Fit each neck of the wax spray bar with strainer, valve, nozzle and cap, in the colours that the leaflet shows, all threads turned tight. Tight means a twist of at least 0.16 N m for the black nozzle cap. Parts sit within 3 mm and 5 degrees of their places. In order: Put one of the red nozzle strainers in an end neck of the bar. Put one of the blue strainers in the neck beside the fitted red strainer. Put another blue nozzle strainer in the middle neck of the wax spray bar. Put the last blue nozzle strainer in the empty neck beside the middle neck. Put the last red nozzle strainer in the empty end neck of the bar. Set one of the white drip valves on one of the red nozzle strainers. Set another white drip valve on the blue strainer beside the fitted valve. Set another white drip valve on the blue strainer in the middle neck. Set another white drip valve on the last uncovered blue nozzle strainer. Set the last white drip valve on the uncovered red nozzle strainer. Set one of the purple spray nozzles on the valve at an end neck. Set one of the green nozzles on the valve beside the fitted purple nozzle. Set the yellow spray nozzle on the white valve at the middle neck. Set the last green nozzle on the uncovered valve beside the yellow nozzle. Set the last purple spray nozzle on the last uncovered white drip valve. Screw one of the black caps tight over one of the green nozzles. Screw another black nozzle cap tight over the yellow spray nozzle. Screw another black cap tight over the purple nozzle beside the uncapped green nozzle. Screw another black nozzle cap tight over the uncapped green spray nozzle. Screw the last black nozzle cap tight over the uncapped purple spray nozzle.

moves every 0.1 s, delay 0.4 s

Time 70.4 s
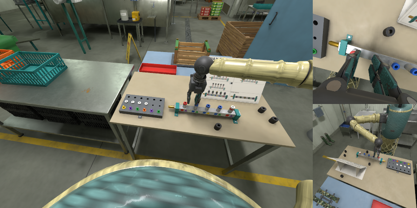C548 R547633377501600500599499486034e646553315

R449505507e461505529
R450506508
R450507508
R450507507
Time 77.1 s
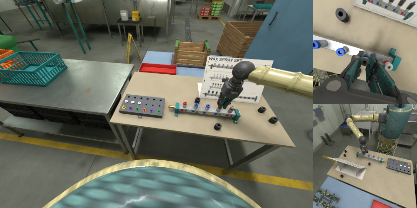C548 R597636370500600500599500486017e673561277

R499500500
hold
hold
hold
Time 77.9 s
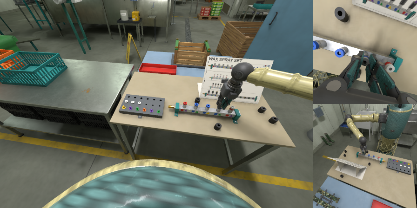C548 R597637370500600500599500486017e673561277

R500500499
hold
hold
hold
R499493500
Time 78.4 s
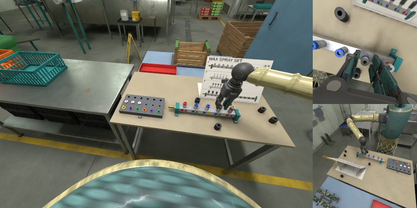C548 R597637370500600500599500486034e673561277

R496488501
R479487503
R461489506
R450493508
R446498508e478494539
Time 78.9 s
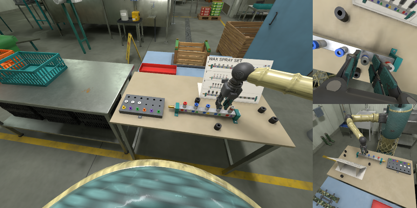C548 R597635370500600500599500486034e672560277

R446500507e476497540
R447501508
R447502509
R447503508
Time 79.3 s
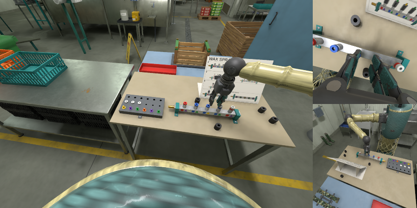C548 R580631373500600500599500486034e665556291

R447502507
R447503507e465500537
R447504508e465502535
R448505508e462501534
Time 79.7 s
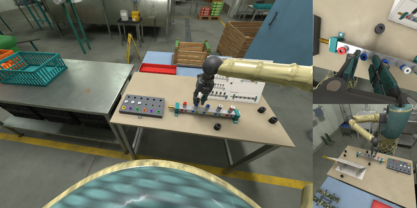C548 R556632376500600500599500486034e652553309

R448504508e461500532
R447504508e459502531
R447505508e459504529
R447506508500500500500
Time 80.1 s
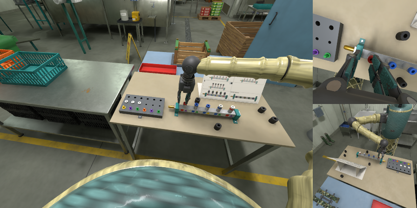C548 R532634379500600500599500486034e635553325

R448506508
R448507508
R448508508
R449508508
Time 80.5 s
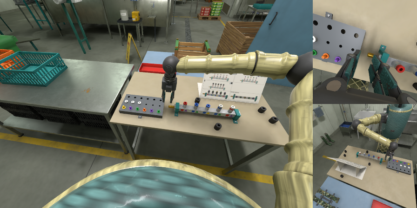C548 R508636382500600500599500486034e616554338

R451509508
R455510507
R466511505e469513510
R479510503e481511506
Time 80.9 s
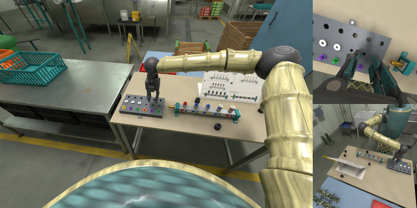C548 R485639386500600500599499486034e594555348

R491506502
hold
hold
hold
